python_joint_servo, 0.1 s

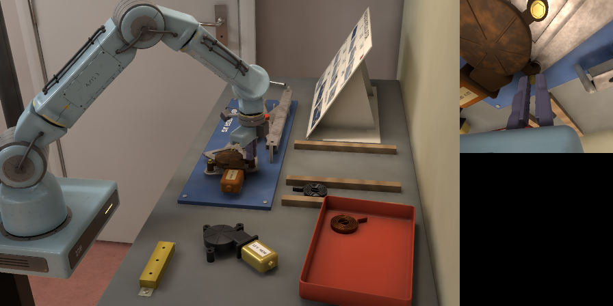R joints -24 42 10 92 -24 55 43, 539 285 54, 0 0 -100, 34 94 0, 8. Torso joints 572. Base. Camera 768 -1007 727, -19 87 -46, 98 20 -4
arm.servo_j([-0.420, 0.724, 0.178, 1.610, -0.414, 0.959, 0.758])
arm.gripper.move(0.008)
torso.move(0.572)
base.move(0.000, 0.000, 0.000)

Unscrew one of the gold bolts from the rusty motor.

arm.servo_j([-0.332, 0.735, 0.317, 1.615, -0.543, 0.978, 0.342])
arm.gripper.move(0.000)
torso.move(0.571)
